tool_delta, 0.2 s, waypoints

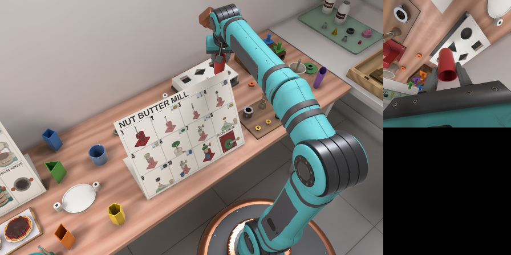R 105 794 927, 0 95 30, -100 1 -3, 41. Base. Camera 1006, 0 80 60, 100 0 0

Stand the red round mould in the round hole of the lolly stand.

R510555523504500517497 B500500500
